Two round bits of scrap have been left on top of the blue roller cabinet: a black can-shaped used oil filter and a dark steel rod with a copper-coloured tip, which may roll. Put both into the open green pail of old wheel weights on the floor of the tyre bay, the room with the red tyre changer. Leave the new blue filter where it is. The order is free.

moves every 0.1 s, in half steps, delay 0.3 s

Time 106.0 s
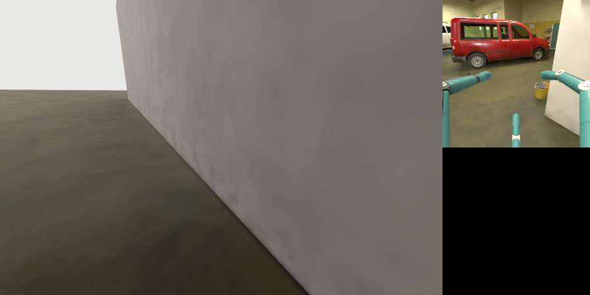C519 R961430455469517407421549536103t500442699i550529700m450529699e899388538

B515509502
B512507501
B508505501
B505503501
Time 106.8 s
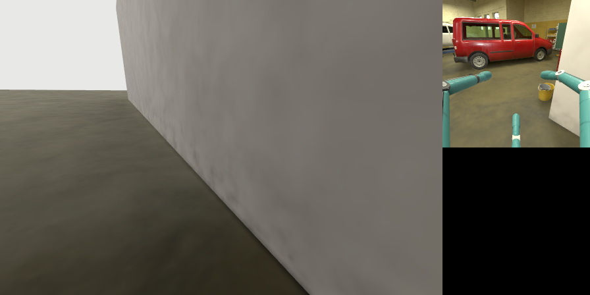C519 R966430443469517406420549535103t500442699i550529700m450529699e903388526

B512500501
B516500501
B520500501
B524500501
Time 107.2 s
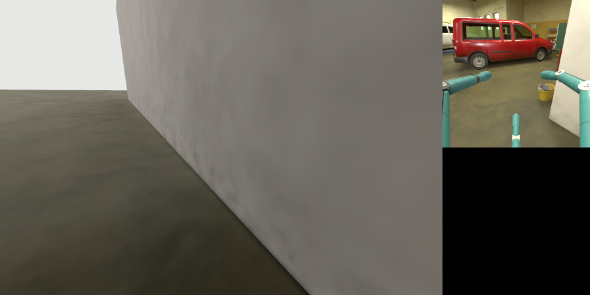C519 R965430440470517406420549535103t500442699i550529700m450529699e902388522

B527500501
B531500502
B534500502
B537500502
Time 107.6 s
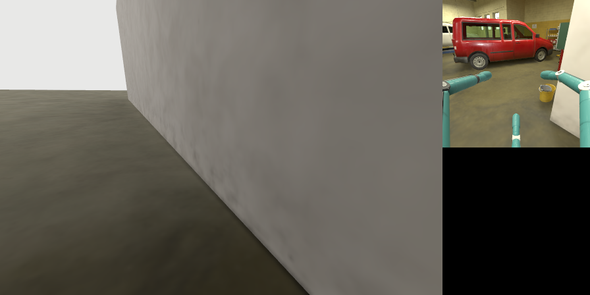C519 R963430433470517406420549535103t500442699i550529700m450529699e900388516

B540500502
B544500502
B547500502
B550500503
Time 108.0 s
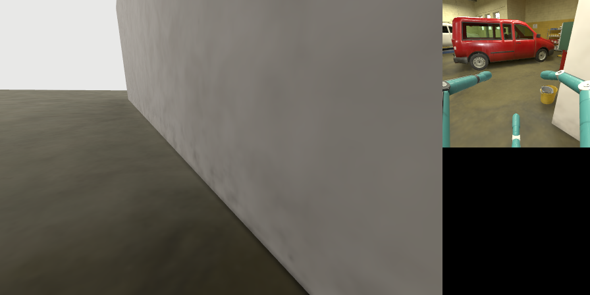C519 R959430419470517406420549534103t500442699i550529700m450529699e897388502

B553500503
B556500503
B558500503
B561500503
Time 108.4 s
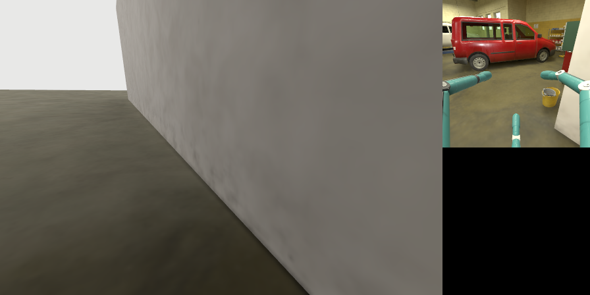C519 R955430400471517406420549534103t500442699i550529700m450529699e891388483

B563500503
B566500504
B567500504
B570500504
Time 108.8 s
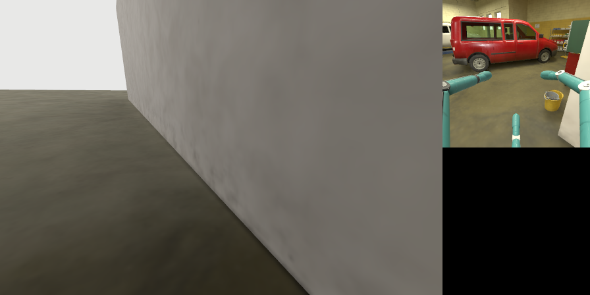C519 R948430373472517406419549533103t500442699i550529700m450529699e883388453

B571501504
B573501504
B574500504
B576500504
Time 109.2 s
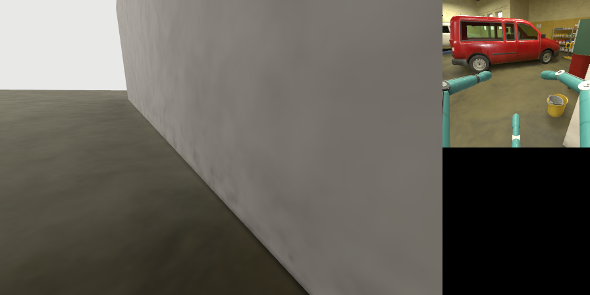C519 R942430345473517405419549532103t500442699i550529700m450529699e876388424

B577500504
B578500504
B579500504
B580500504
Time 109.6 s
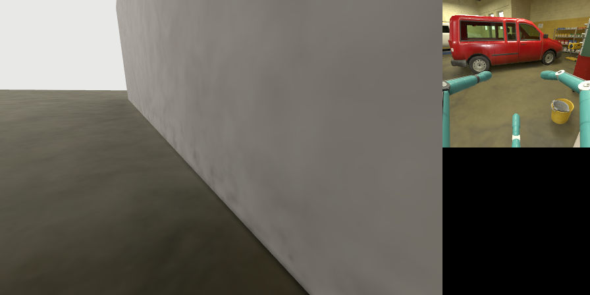C519 R935430314474517405419549531103t500442699i550529700m450529699e869388393

B581500504
B581500504
B580500504
B580500504
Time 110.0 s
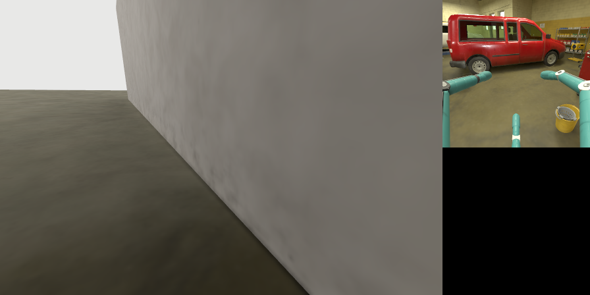C519 R929430282475517405418549530103t500442699i550529700m450529699e861388360

B580500504
B580501505
B580501505
B579500504
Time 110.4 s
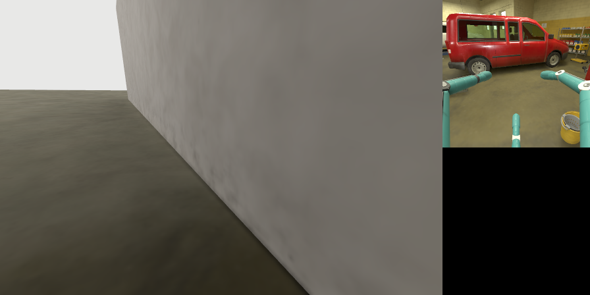C519 R922430249476517404418549529103t500442699i550529700m450529699e854388327

B578500504
B577500504
B576500504
B574500504
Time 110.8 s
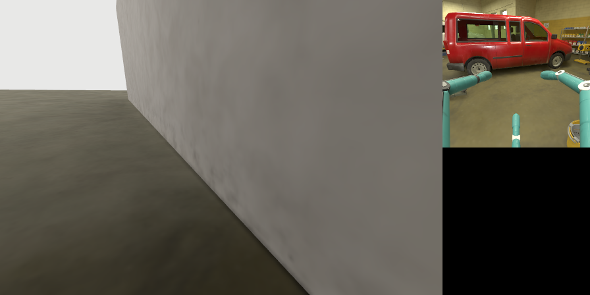C519 R917430217478517404418549528103t500442699i550529700m450529699e848388294

B572500504
B571500504
B569500503
B567500503
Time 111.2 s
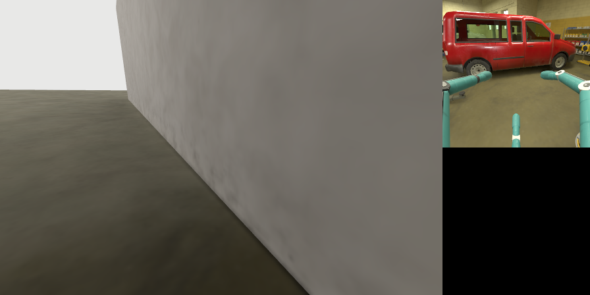C519 R912430187479517404417549527103t500442699i550529700m450529699e842388262

B565500503
B563500504
B561500504
B558500503
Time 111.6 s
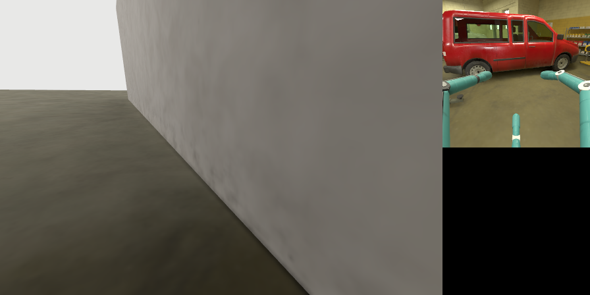C519 R907430159480517404417549526103t500442699i550529700m450529699e836388234

B555501502
B552501503
B549500503
B546500503
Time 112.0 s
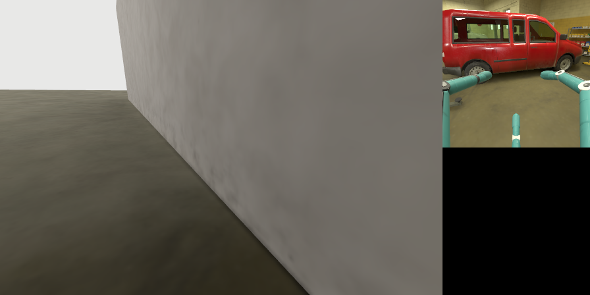C519 R904430138480517403417549526103t500442699i550529700m450529699e833388215

B543500502
B540500502
B537499502
B534500502
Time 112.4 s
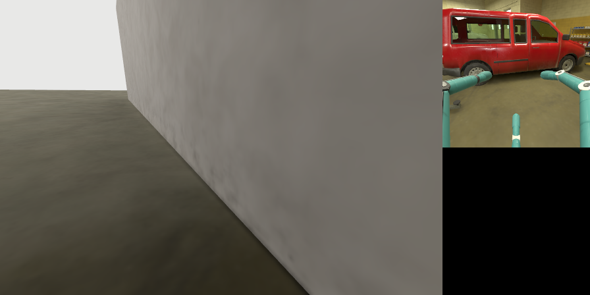C519 R902430116481517403417549525103t500442699i550529700m450529699e829388190

B530500501
B526500501
B523500501
B519500501
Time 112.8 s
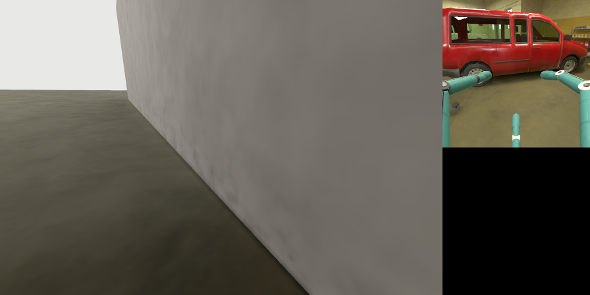C519 R899430102482517403417549525103t500442699i550529700m450529699e827388175

B515500501
B512500501
B508500501
B504500500
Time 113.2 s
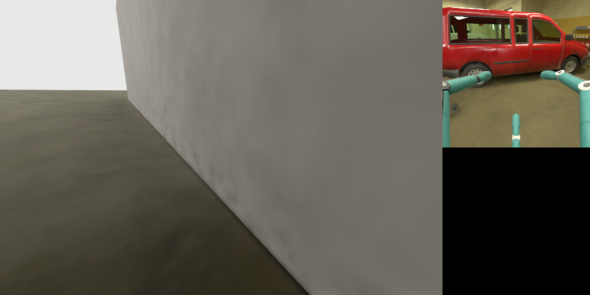C519 R898430093482517403416549524103t500442699i550529700m450529699e826388167

hold
hold
hold
hold
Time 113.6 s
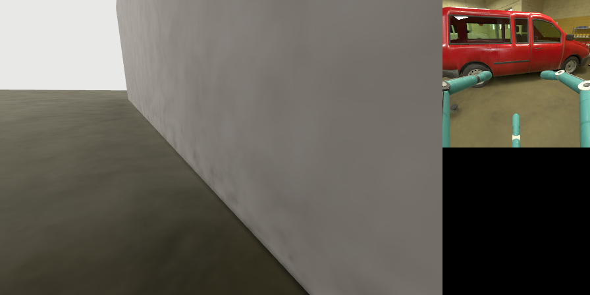C519 R898430091482517403416549524103t500442699i550529700m450529699e825388165

B501500500
B503500499
B507500497
B511500496
B514500494
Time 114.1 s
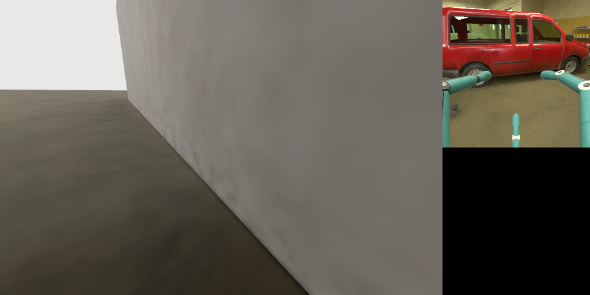C519 R898430091482517403416549524103t500442699i550529700m450529699e825388164

B518500493
B522500492
B525500490
B528500489
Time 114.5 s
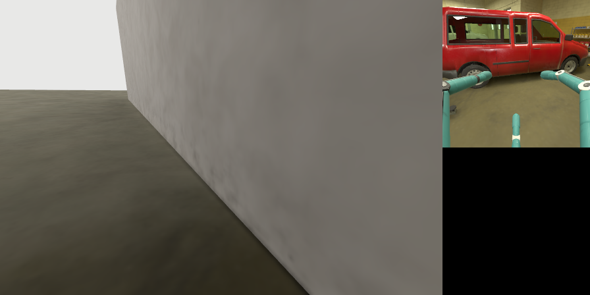C519 R896430088481517403417549525103t500442699i550529700m450529699e824388162

B532500487
B536500486
B539500485
B542500484
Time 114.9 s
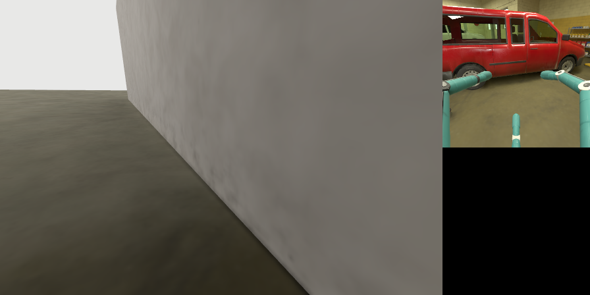C519 R890430078478517404417549527103t500442699i550529700m450529699e820388154

B545500482
B549500481
B552500480
B554500479
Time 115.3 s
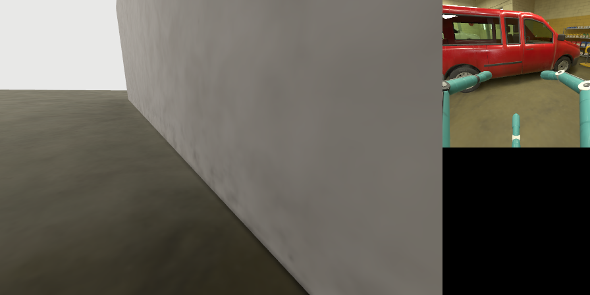C519 R878430062474517405419549531103t500442699i550529700m450529699e811388139

B556500478
B559499477
B562499476
B565499475
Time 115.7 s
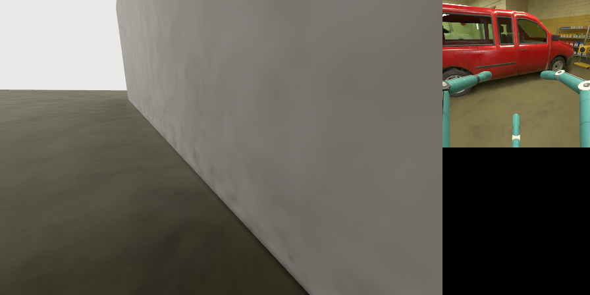C519 R864430043468517407421549536103t500442699i550529700m450529699e801388124

B567499474
B568499474
B570499473
B572500472
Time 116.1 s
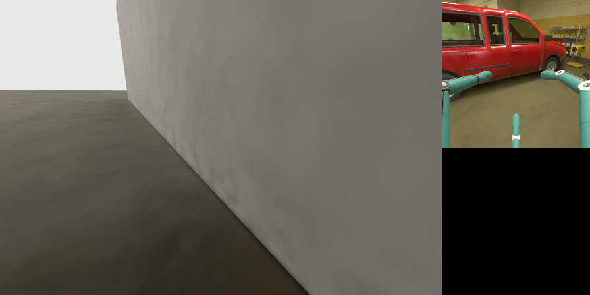C519 R844430021462517409424549542103t500442699i550529700m450529699e787388106

B574499471
B575499471
B576499470
B577499470
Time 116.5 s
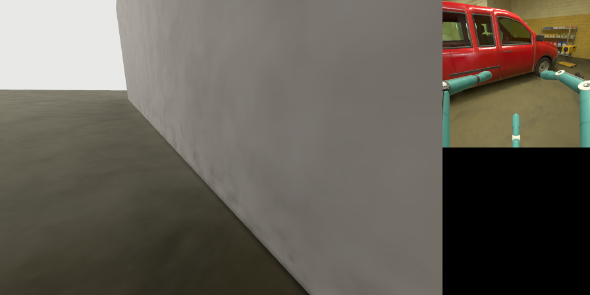C519 R824430002456517412427549547103t500442699i550529700m450529699e775388092

B579499469
B580499469
B580499469
B580498469
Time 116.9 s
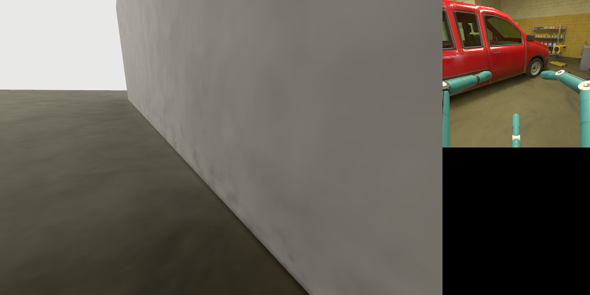C519 R798430000448517416431549553103t500442699i550529700m450529699e756388074

B580498469
B580498469
B581499468
B581499468
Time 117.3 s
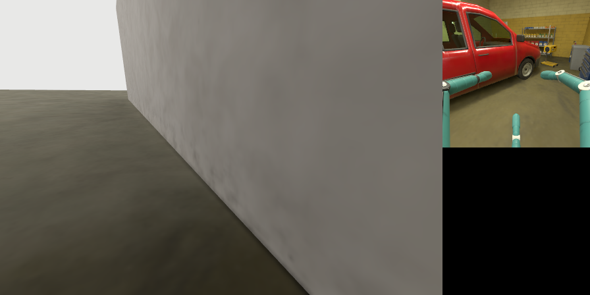C519 R764430000440517422437549560103t500442699i550529700m450529699e729388052

B580499469
B579499470
B578499470
B577499470
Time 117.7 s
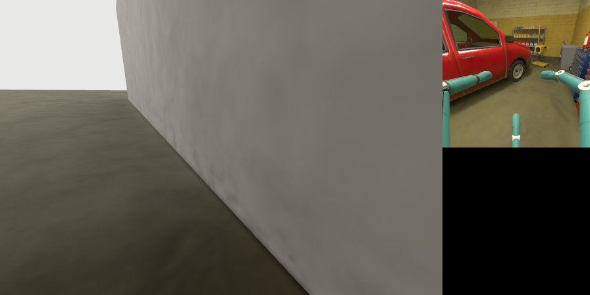C519 R731430000433517428442549565103t500442699i550529700m450529699e705388037

B576499470
B575499470
B574498471
B572499472
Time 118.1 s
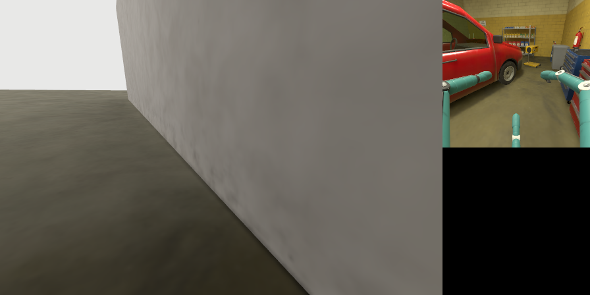C519 R702430000428517433448549569103t500442699i550529700m450529699e688388027

B571499473
B569499473
B567499474
B564500475
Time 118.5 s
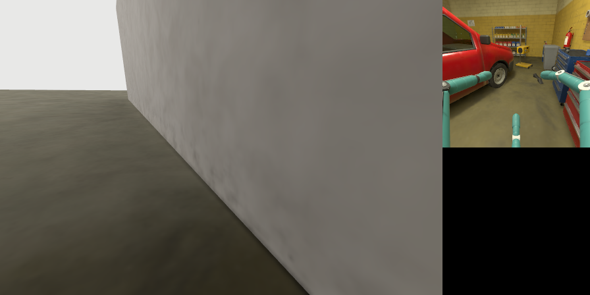C519 R670430000422517439454549574103t500442699i550529700m450529699e664388017

B561500476
B559499477
B557499478
B554499479
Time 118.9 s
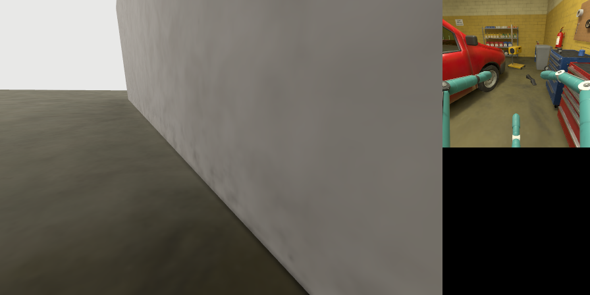C519 R640430000418517445459549577103t500442699i550529700m450529699e642388009

B551500480
B548500481
B545500482
B542500484
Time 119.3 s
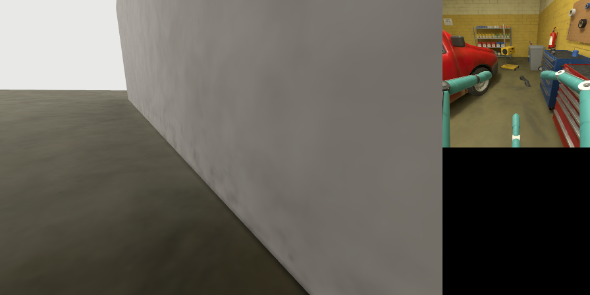C519 R611430000414517451465549580103t500442699i550529700m450529699e619388002

B539500485
B536500486
B532500487
B529500489
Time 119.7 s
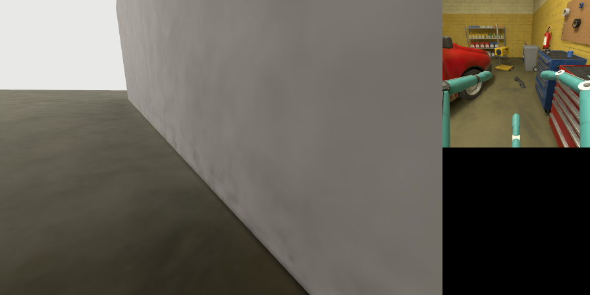C519 R593430000412517455468549581103t500442699i550529700m450529699e607388000

B525500490
B522500492
B518500493
B514500494
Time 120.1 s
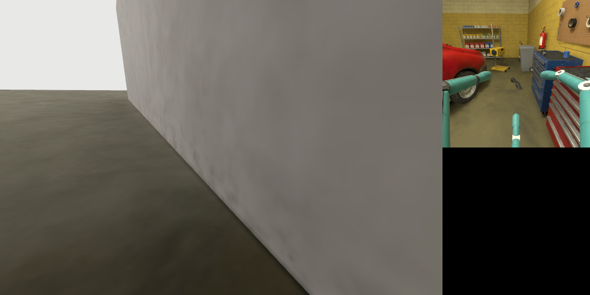C519 R578430000411517459472549582103t500442699i550529700m450529699e596388000

B511500496
B507500497
hold
hold
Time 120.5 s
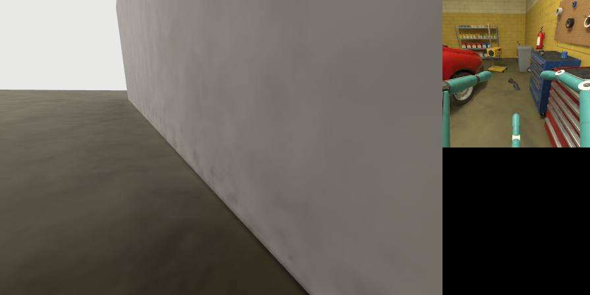C519 R569430000410517461473549583103t500442699i550529700m450529699e588388000

hold
hold
hold
hold
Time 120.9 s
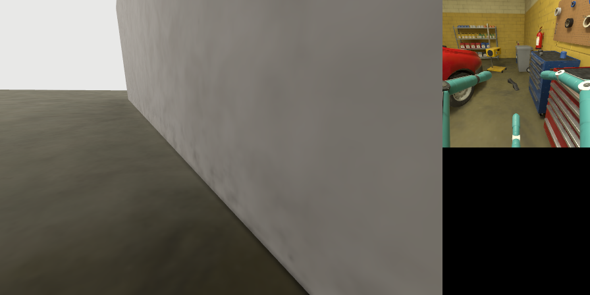C519 R568430000409517461474549583103t500442699i550529700m450529699e588388000

hold
B501501500
B504502499
B507504497
B510506496
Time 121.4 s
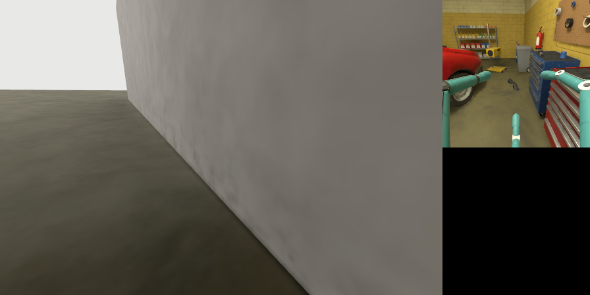C519 R567430000410517461474549583103t500442699i550529700m450529699e588388000

B513508496
B517509495
B520511493
B523513492
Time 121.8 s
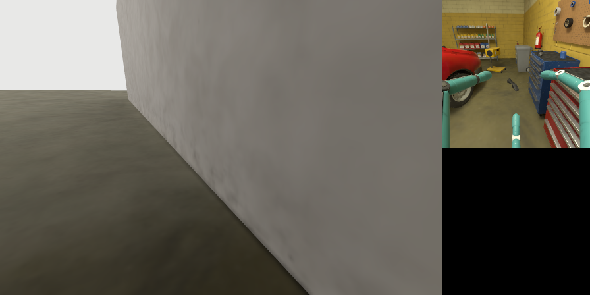C519 R565430000409517462474549583103t500442699i550529700m450529699e586388000

B526514491
B529516490
B531518489
B534519488
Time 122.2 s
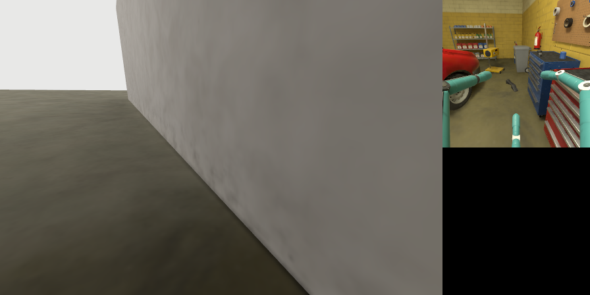C519 R556430000408517464476549584103t500442699i550529700m450529699e580388000

B537521488
B540522487
B543524486
B546525484
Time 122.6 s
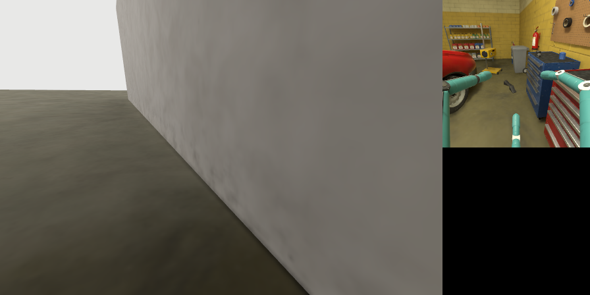C519 R544430000407517467479549584103t500442699i550529700m450529699e571388000

B548527483
B550527483
B552529483
B554530482
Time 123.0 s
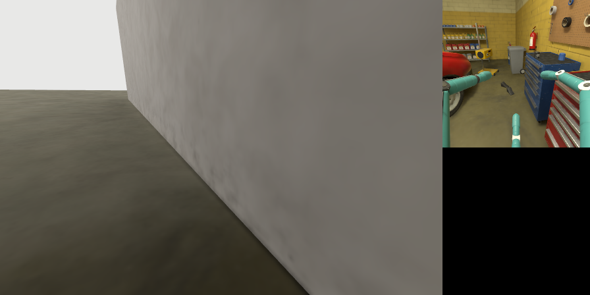C519 R527430000406517471483549585103t500442699i550529700m450529699e558388000

B557531481
B559532480
B560533479
B561534479
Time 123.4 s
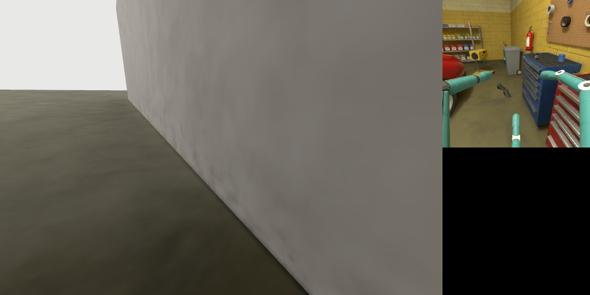C519 R509430000405517475487549586103t500442699i550529700m450529699e547388000

B563534479
B565535478
B567536478
B568537477
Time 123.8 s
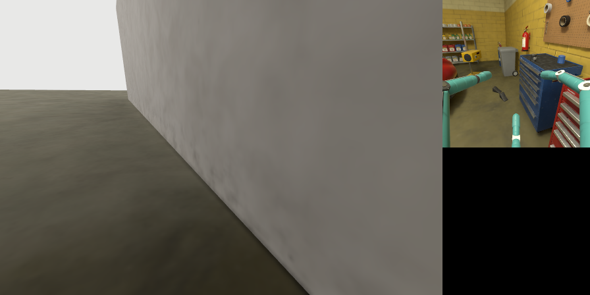C519 R482430000403517482493549587103t500442699i550529700m450529699e524388000

B568537477
B568537477
B569538477
B570538476
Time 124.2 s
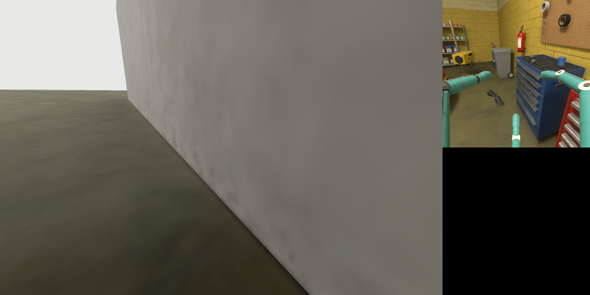C519 R455430000402517488498549587103t500442699i550529700m450529699e503388000

B571538476
B571538476
B571539476
B571539476
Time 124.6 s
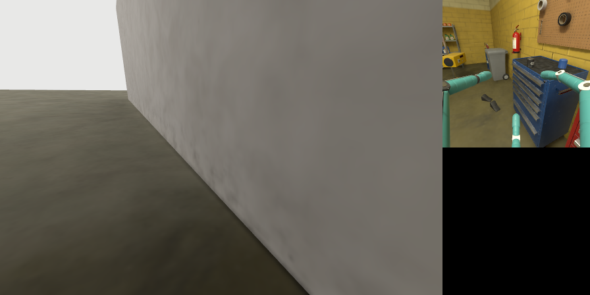C519 R426430000402517495504549587103t500442699i550529700m450529699e480388000

B571539476
B570538476
B569538476
B569537477
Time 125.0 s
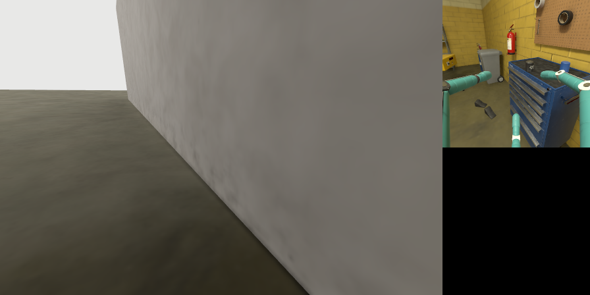C519 R400430000402517501510549586103t500442699i550529700m450529699e463388000

B568537477
B567536477
B566536478
B565535478
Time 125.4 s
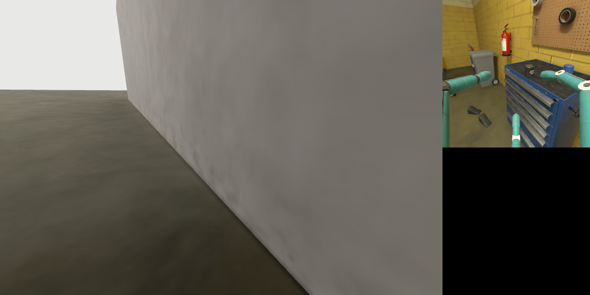C519 R367430000402517509516549586103t500442699i550529700m450529699e433388000

B564535479
B562534479
B560533480
B558532480
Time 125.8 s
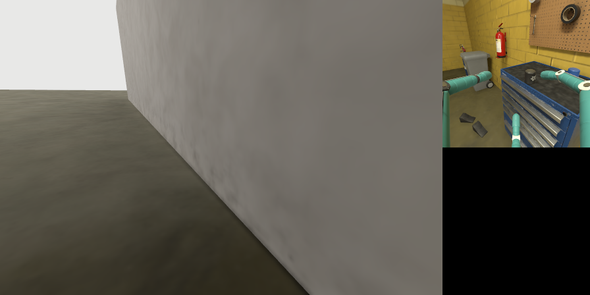C519 R339430000403517515522549584103t500442699i550529700m450529699e410388000

B557531481
B555530481
B552529482
B550528483
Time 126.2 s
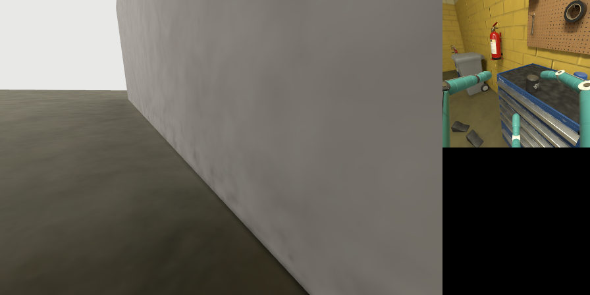C519 R313430000404517520526549583103t500442699i550529700m450529699e388388000

B548526484
B545525485
B543524486
B540522486
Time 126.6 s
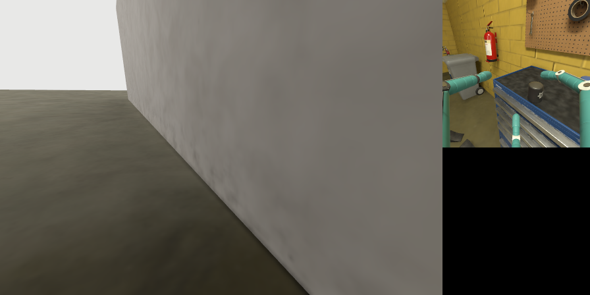C519 R291430000405517525530549582103t500442699i550529700m450529699e370388000

B537520487
B534519488
B532518489
B529516490
